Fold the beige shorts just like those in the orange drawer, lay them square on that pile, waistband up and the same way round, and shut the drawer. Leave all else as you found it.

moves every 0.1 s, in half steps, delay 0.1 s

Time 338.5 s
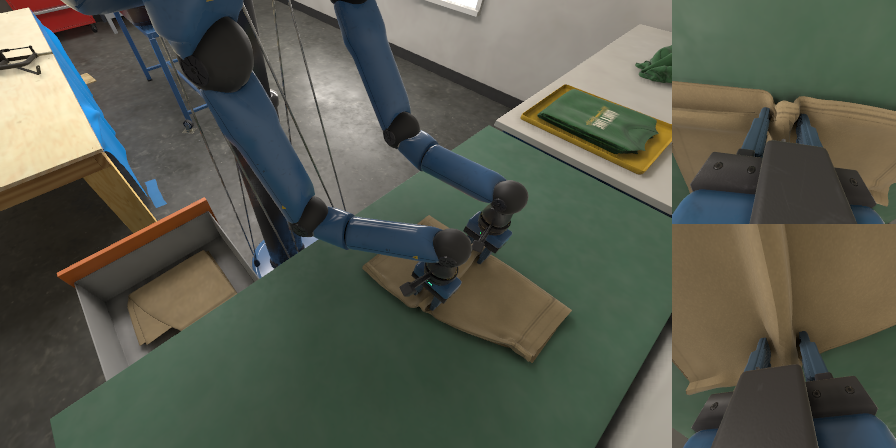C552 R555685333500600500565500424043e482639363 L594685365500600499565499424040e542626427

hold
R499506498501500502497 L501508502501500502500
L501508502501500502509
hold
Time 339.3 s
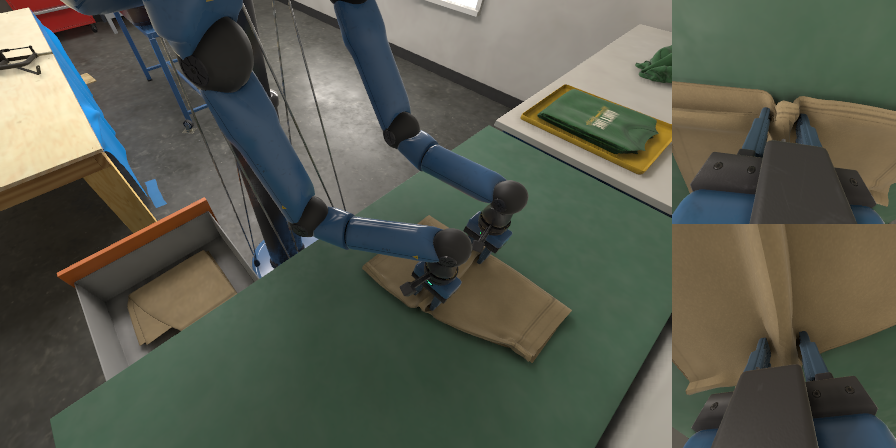C552 R555685333500600499565500424045e482639363 L594685365500600499565499424039e542626427

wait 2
R500506500500500500490 L498508501501500502490
R500506500500500500490 L498508501501500502490
R500506500500500500490 L500508503500500500490
L500508503500500500490
L500510503503500500490
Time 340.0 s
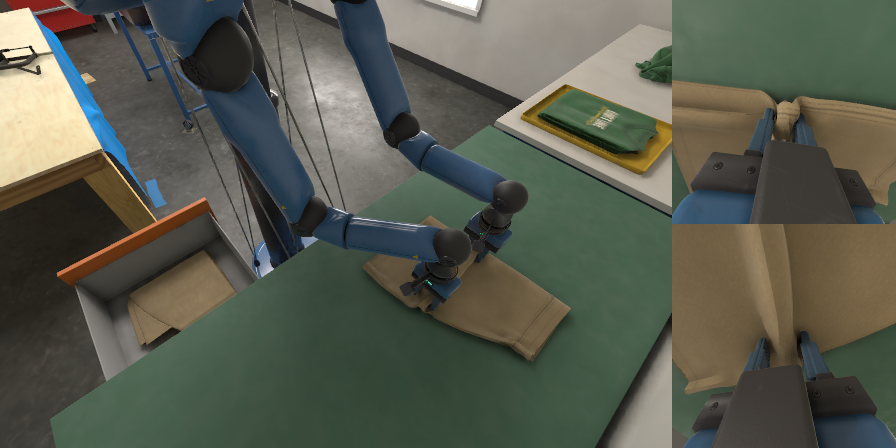C552 R555685333500600499565499424037e482639363 L594685365500600499565499424030e542626427

R500508500501500502490 L498510501503500500490
R499506498501500502490 L498510501501500502490
R499506498500500500490 L500510503501500502490
R502506499500500500490 L500510503503500500492
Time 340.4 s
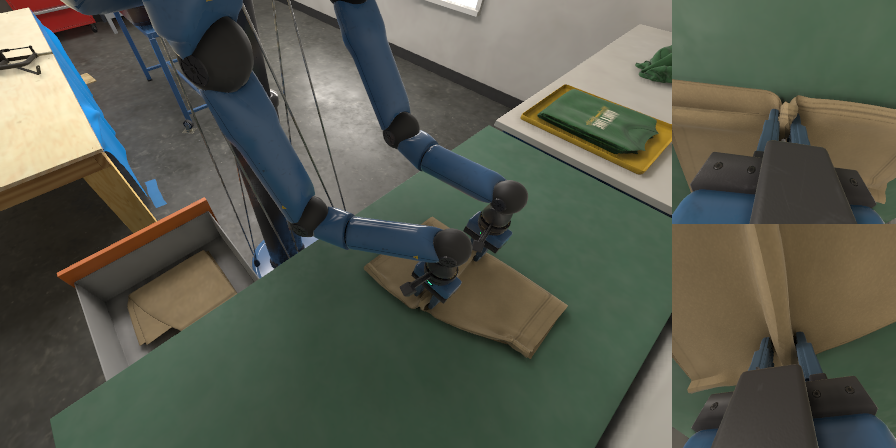C552 R555685333500600500565500424026e482639363 L594685365500600499565499424016e542626427

R500506500500500500490 L500510503503500500492
R500508500500500500490 L498508504501500502493
R500506500500500500490 L498508504501500502493
R500506500501500502491 L500508503503500500493
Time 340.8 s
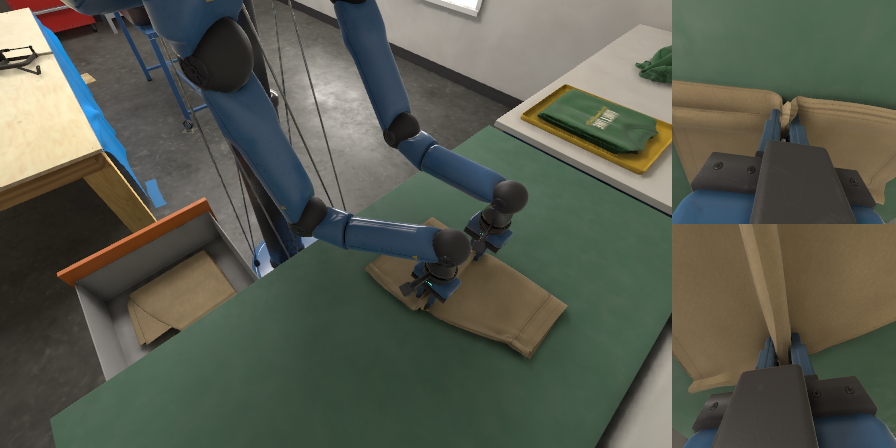C552 R555685333500600500565499424018e482639363 L594685365500600499565499424014e542626427

R500508500501500502491
R500508500500500500494
R500508500500500500494
R500508497500500500494
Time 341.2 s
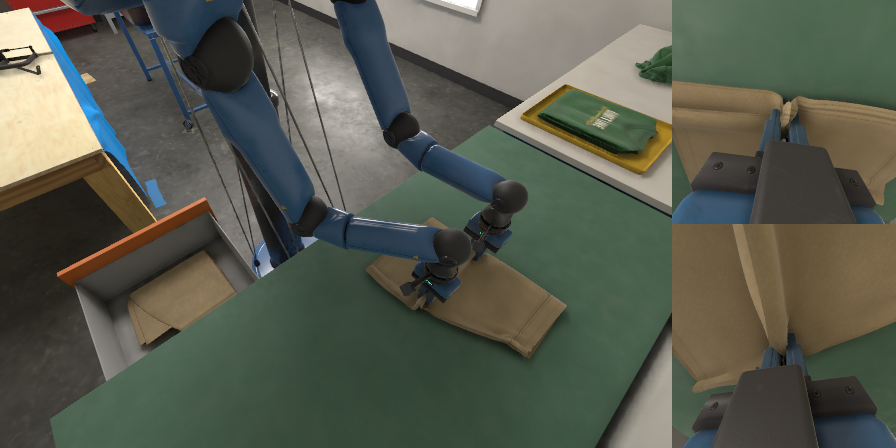C552 R555684333500600500565500424012e482639363 L594685365501600499565499424014e542626427

R500508497500500500494
R499508498500500500495
R499508498500500500495
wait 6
R500502500 L500504503
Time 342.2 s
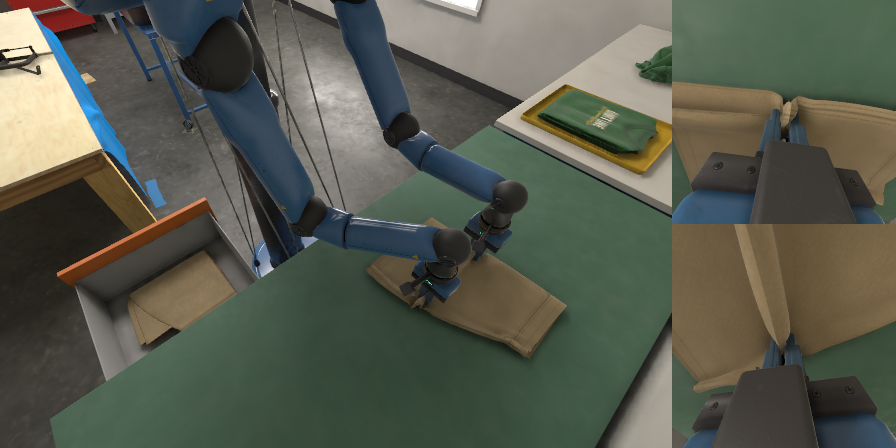C552 R555684333501600500565499424009e482639363 L594685365501600499565499424014e542626427

R500492500e500484500 L500492503e498486501
R499474498e500466500 L500474503e500466500
R499456498e502456499 L500456503e500456500
R498446501e502456499 L498446501e500458500
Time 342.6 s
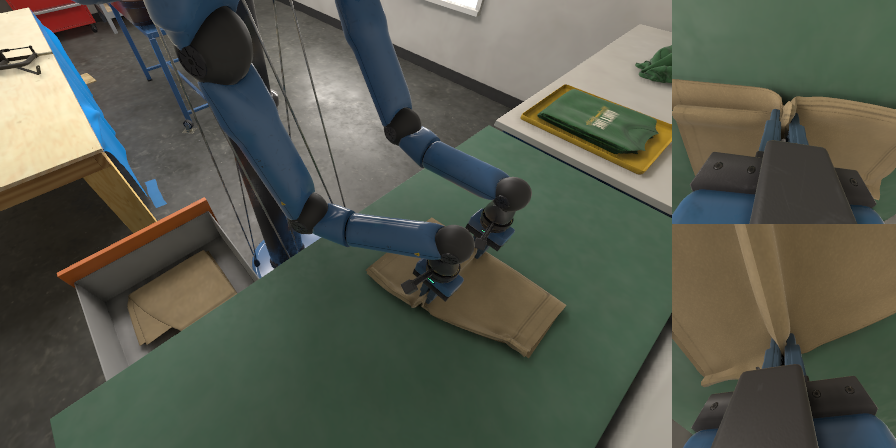C552 R555679332500600500565500424009e482633363 L594679365500600500565500424013e542620427

R498450501e502458499 L498450501e500460500
R500458500e502458499 L500458500e500460500
R500462500e502458499 L501462502e500460500
R500460500e502458499 L503460500e500460500
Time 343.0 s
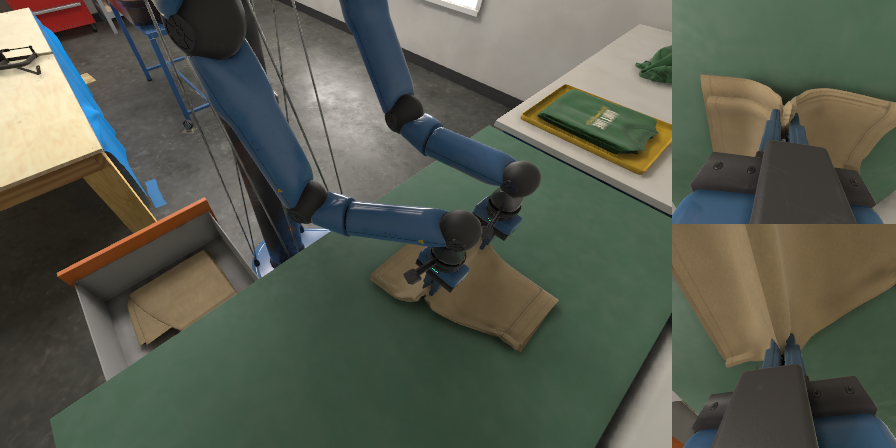C552 R555669333500600500565500424009e482624363 L593669366500600500565500424013e542611427

R500466500e500460500 L500466500e500460500
R499480498e500470500 L500480500e500470500
R497494500 L498494501
hold
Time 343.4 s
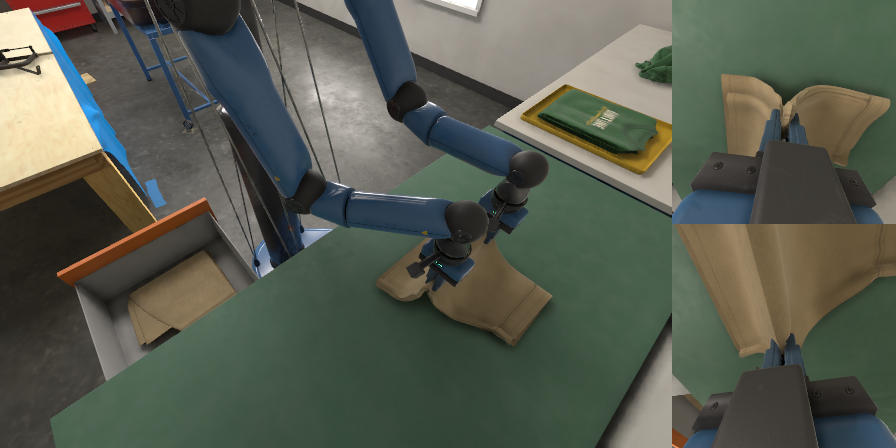C552 R555664333500600500565500424009e482617363 L593664366500600500565500424013e542604427

R500500500
hold
hold
hold
R498496501 L500496500
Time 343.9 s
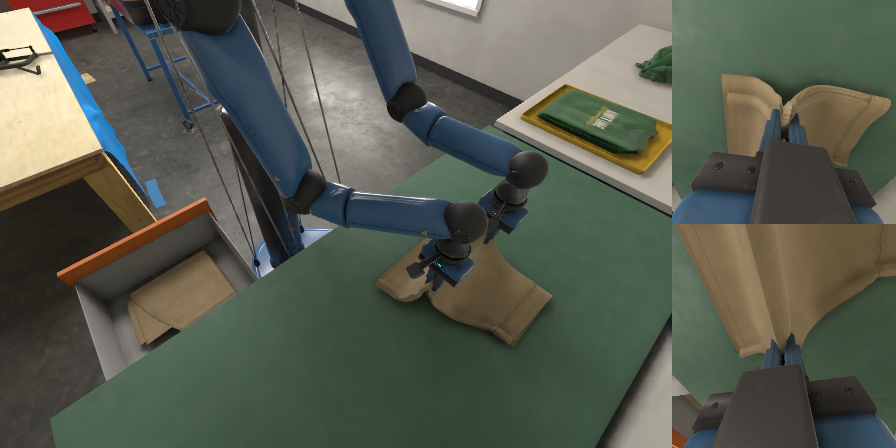C552 R555664333500600500565500424009e482618364 L593664365500600500565500424013e542605427

R500486500e502486499 L500488500e500488500
R500472500e502470499 L501472502e500472500
R498458501e502460499 L501458502e501462502
R498448501e502458499 L498448501e500460500
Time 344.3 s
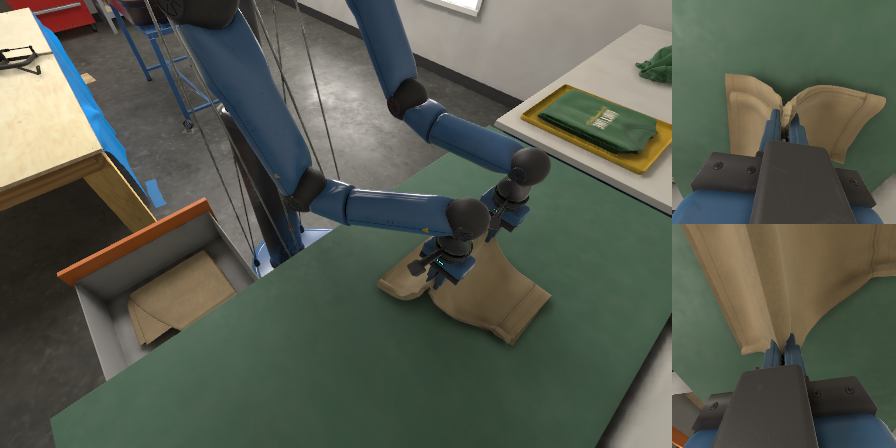C552 R555660332500600500565500424009e482612363 L594660365500600500565500424013e542600427

R497450500e502458499 L498450501e500460500
R497456500e502460499 L498456501e500460500
R500460500e502460499 L500460500e500460500
R500460500e502460499 L500460500e500460500
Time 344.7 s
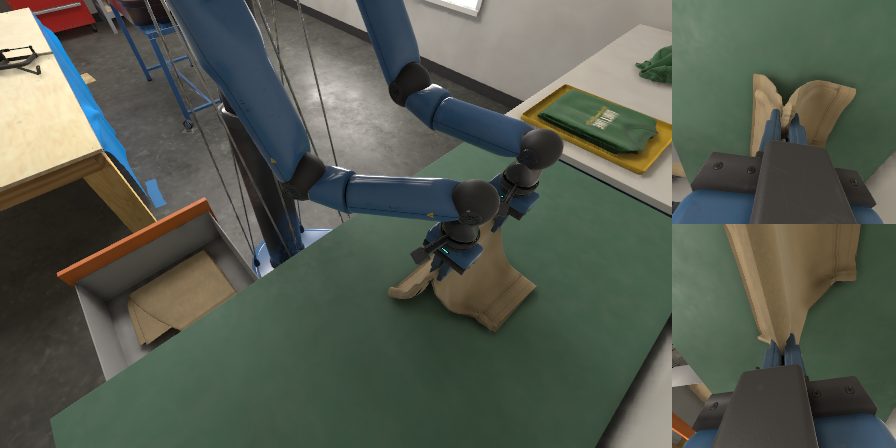C552 R555649333500600500565500424009e482603363 L593649366500600500565500424013e542591427

R500460500e502460499 L500460500e500460500
R498468501e500460500 L501468502e500460500
R498482501e500468500 L501482502e500468500
hold
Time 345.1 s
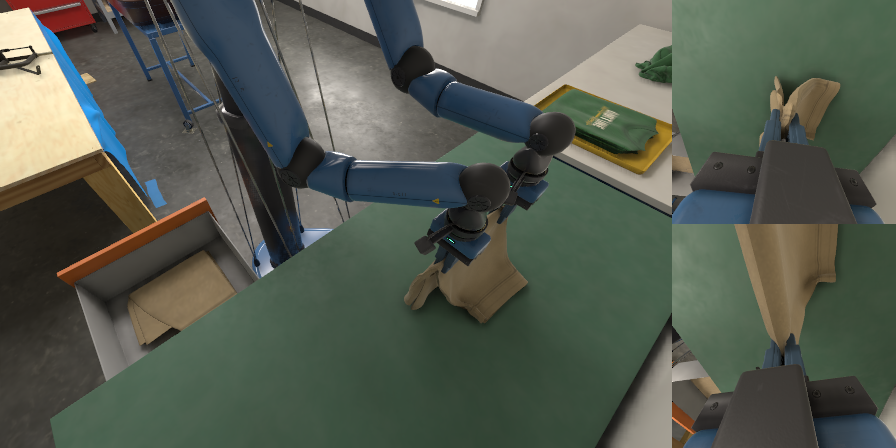C552 R555642333500600500565500424009e482595364 L594642365500600500565500424013e542582427

hold
L500498500
hold
hold
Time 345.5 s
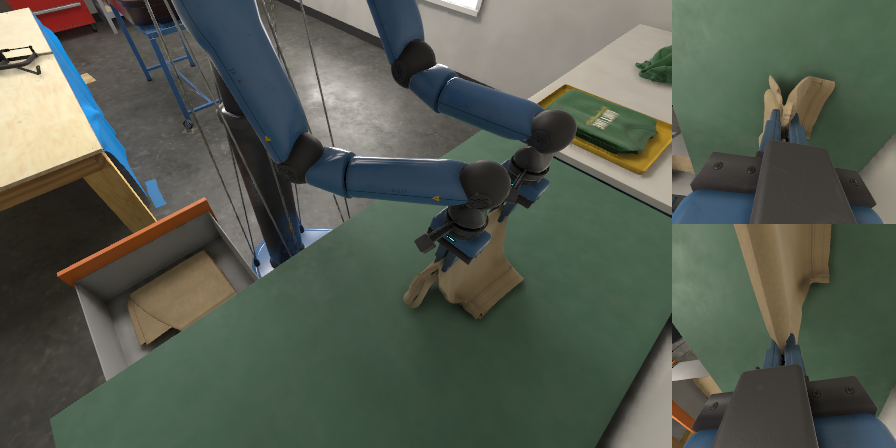C552 R555642333500600500565500424009e482595364 L594642365500600500565500424013e542582427

R499486498497500500500 L498486501497500500500
R497476500496502498500 L498476501495500497500
R498470501495502497500 L500472503495500494500
R498468501494500495500 L498470501496502495500
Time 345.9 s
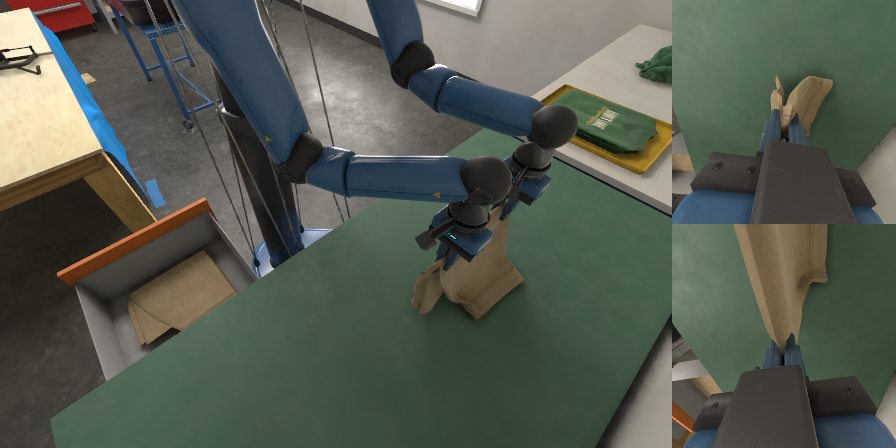C552 R555639333502600498565497424009e481595364 L594639365502600498565497424011e541584429

R500466500494500495500 L500466500494502495495
R500466500494500495500 L500466500494500495495
R500466500494500495500 L500466503494500495495
R500466500494500495500 L500464500494500495500
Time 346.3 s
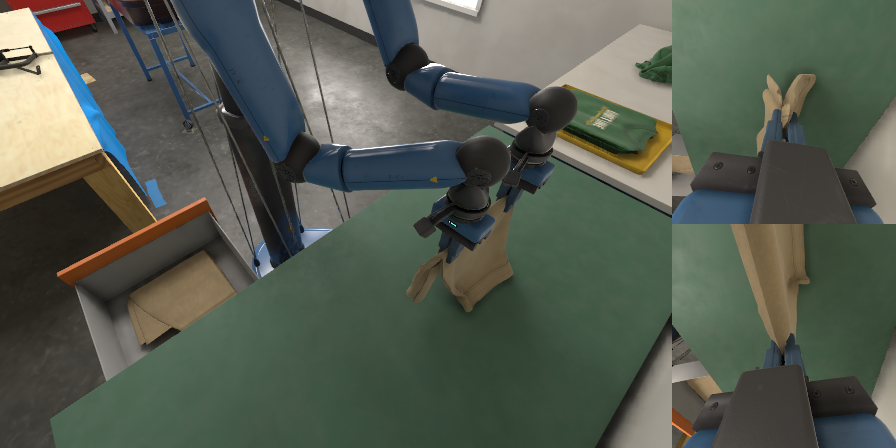C552 R555632333506600493565491424009e480596365 L594632365506600493565491424010e539586431

R498466501494500495500 L500466500494500495500
R498468501495500497500 L498468501494500495500
R499470498496500495500 L498472501496500495500
R499474498496500495500 L500474500496500495500
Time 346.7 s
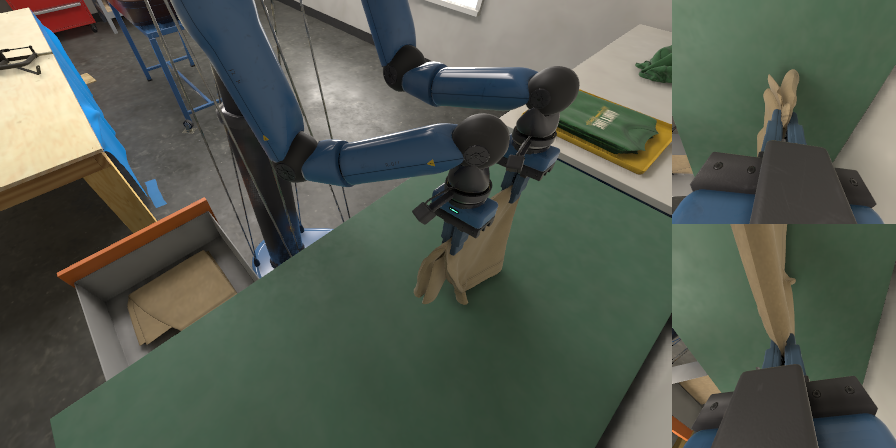C552 R555624333509599489564485425009e480596366 L593625366510599488564485425010e538587432

R497486500 L500484500
hold
hold
hold
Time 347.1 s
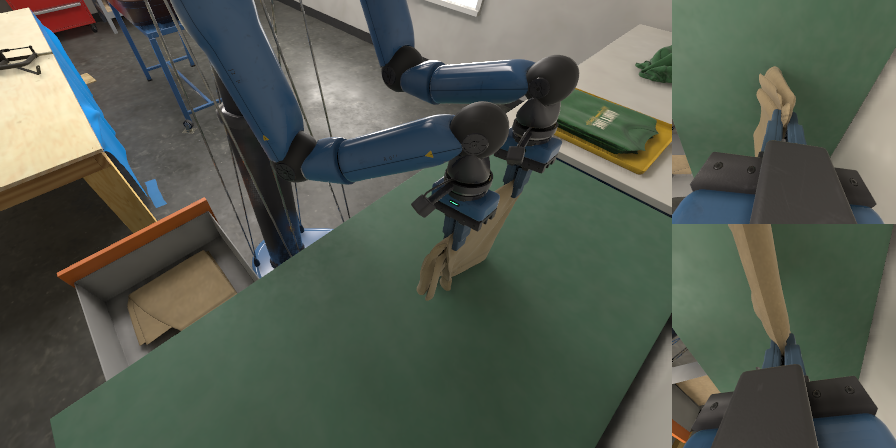C552 R555622333511599487564483425009e480596366 L593622366511599487564483425010e538587432

hold
hold
hold
hold
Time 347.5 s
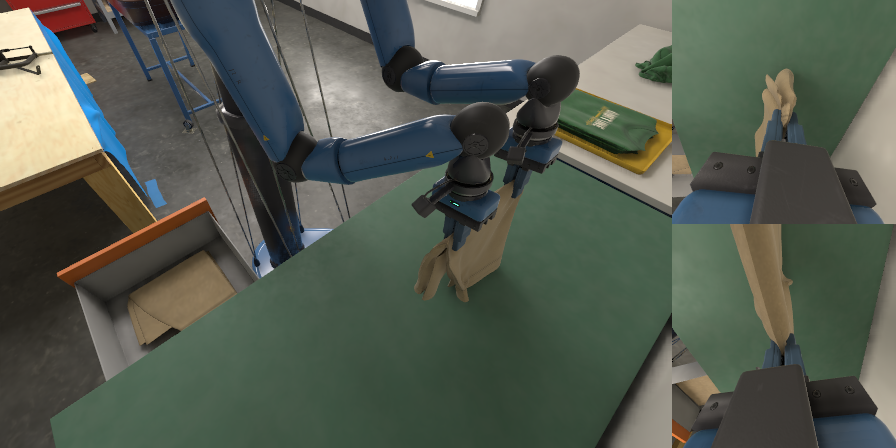C552 R555622333511599487564483425009e480596366 L593622366511599487564483425010e538587432

hold
hold
hold
hold
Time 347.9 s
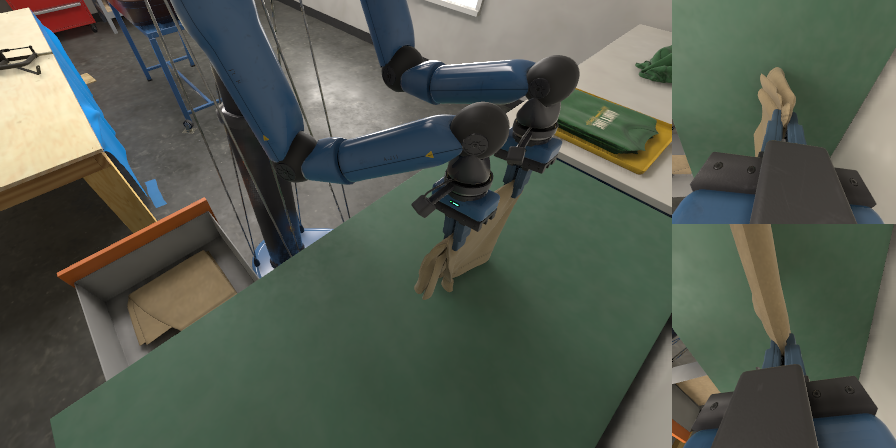C552 R555622333511599487564483425009e480596366 L593622366511599487564483425010e538587432

hold
hold
hold
hold
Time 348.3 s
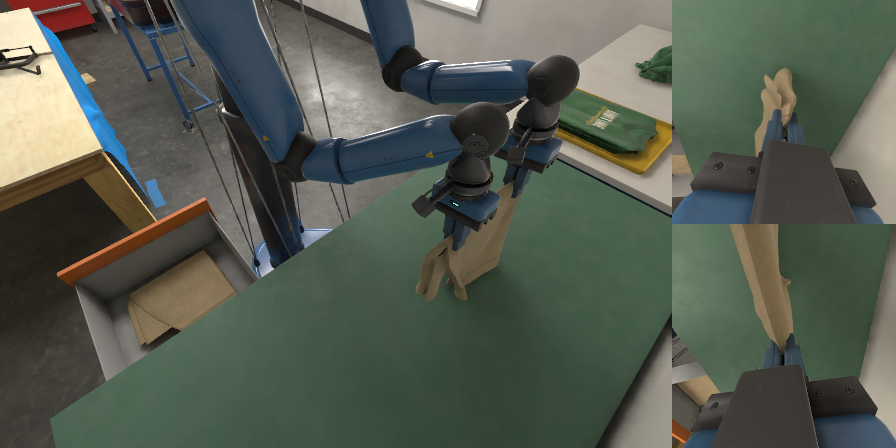C552 R555622333511599487564483425009e480596366 L593622366511599487564483425010e538587432

hold
hold
hold
hold
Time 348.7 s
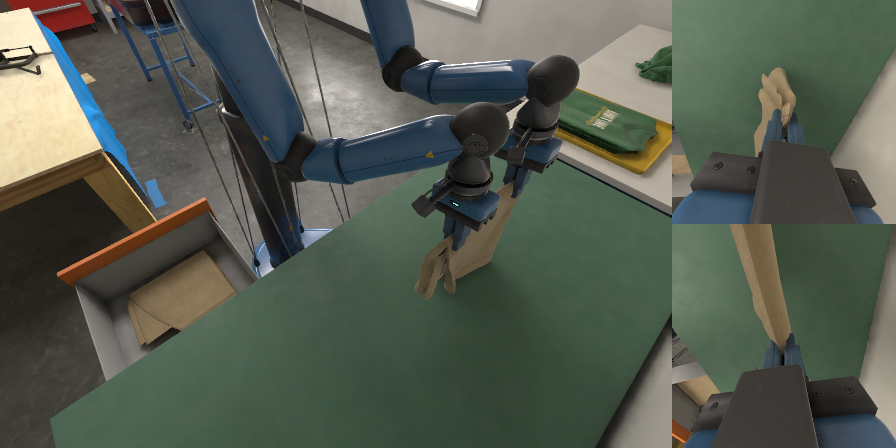C552 R555622333511599487564483425009e480596366 L593622366511599487564483425010e538587432

hold
hold
hold
hold
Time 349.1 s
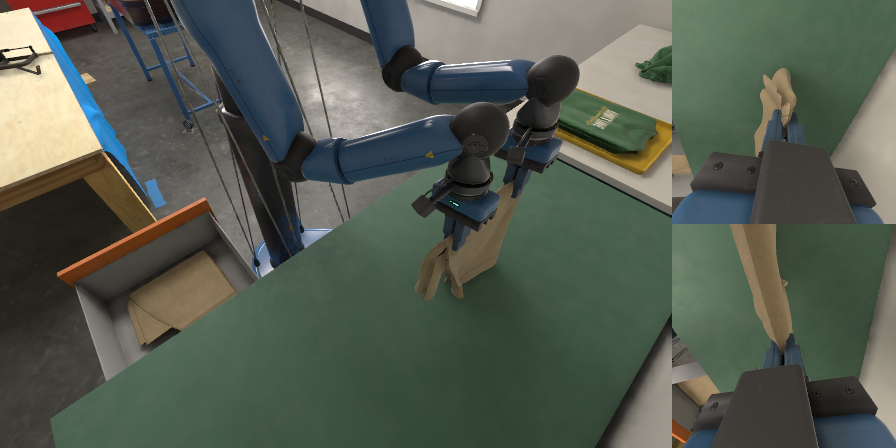C552 R555622333511599487564483425009e480596366 L593622366511599487564483425010e538587432

hold
hold
hold
hold
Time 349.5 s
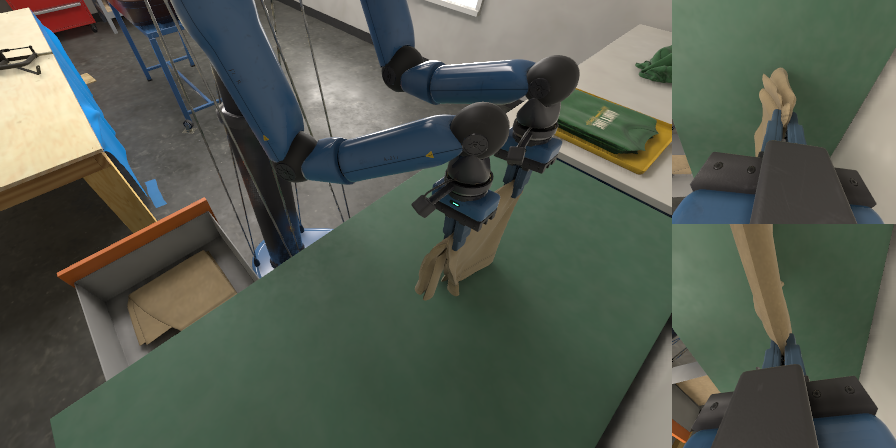C552 R555622333511599487564483425009e480596366 L593622366511599487564483425010e538587432

hold
hold
hold
hold
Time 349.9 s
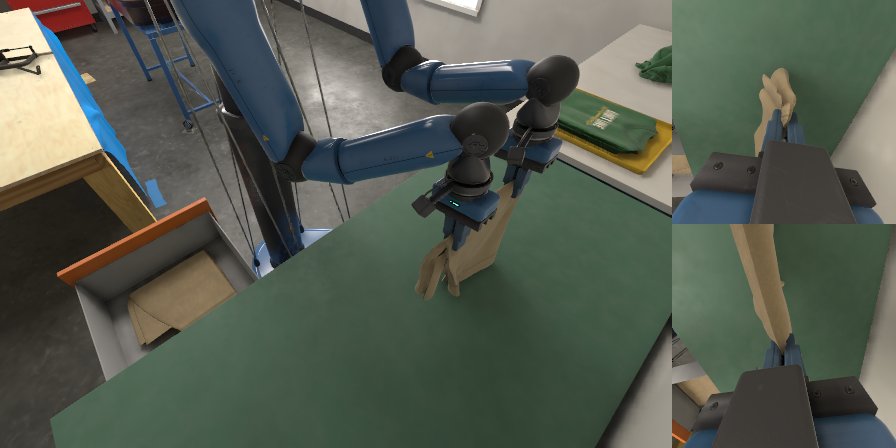C552 R555622333511599487564483425009e480596366 L593622366511599487564483425010e538587432

hold
hold
hold
hold
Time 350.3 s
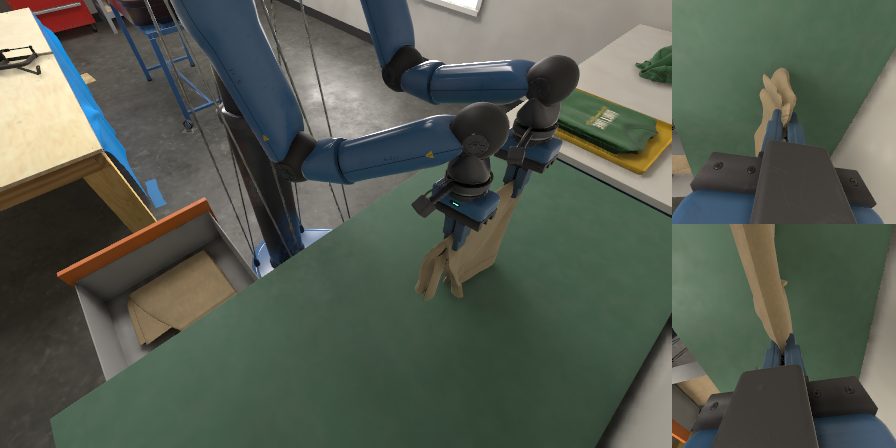C552 R555622333511599487564483425009e480596366 L593622366511599487564483425010e538587432

hold
hold
hold
hold
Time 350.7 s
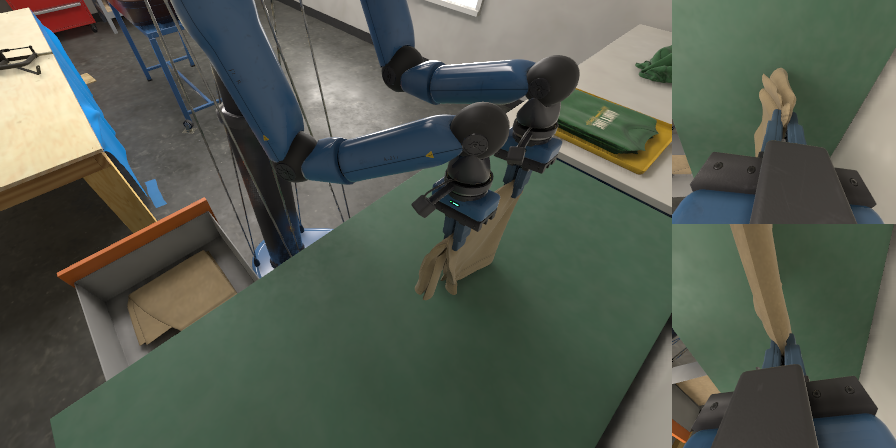C552 R555622333511599487564483425009e480596366 L593622366511599487564483425010e538587432

hold
hold
hold
hold
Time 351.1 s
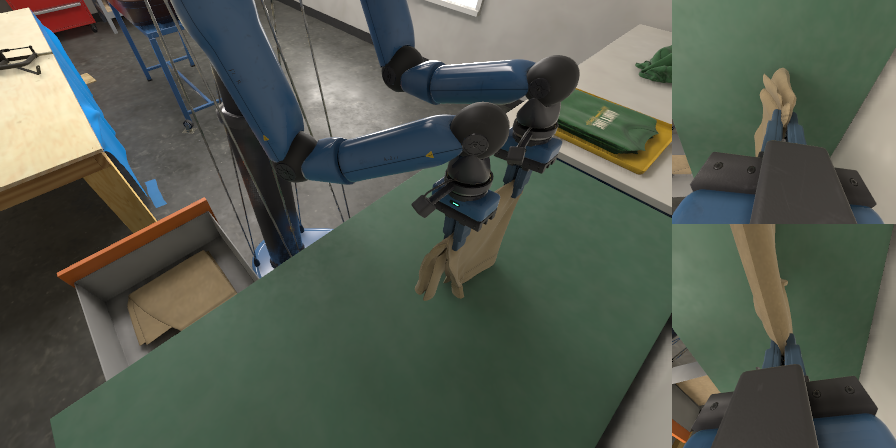C552 R555622333511599487564483425009e480596366 L593622366511599487564483425010e538587432

B495501500
B487503500
B478506500
B471507500
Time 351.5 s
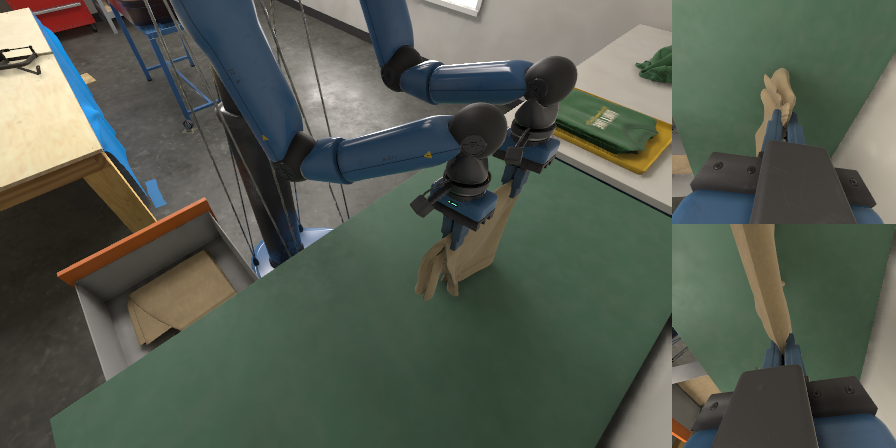C552 R553623334510599488564484425009e476596369 L591623367511599487564484425010e534587436

B463509500
L495492506 B456510500
B450512500
B445513501
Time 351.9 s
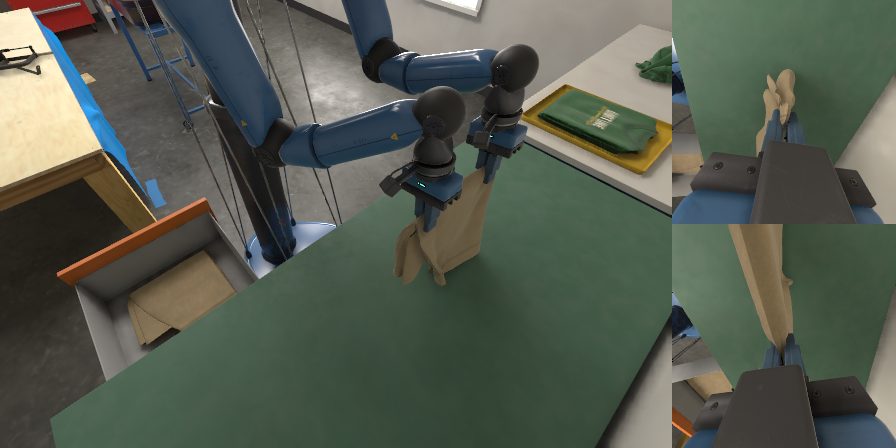C552 R539622347511599487564484425009e462596383 L578622380511599487564483425010e520587449

B441514501
B438515500
B435516500
B434516500
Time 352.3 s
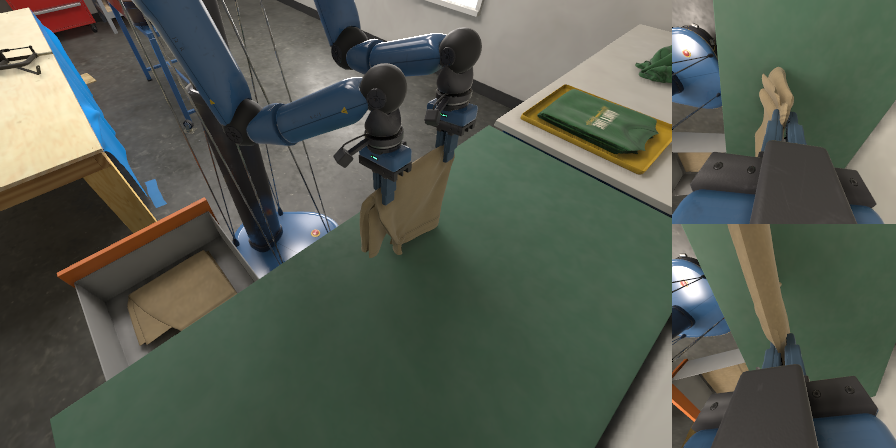C552 R519622367511599488564484425009e441596403 L558622400511599487564483425010e499587469

B433515500
B434515500
B437515500
B441515500
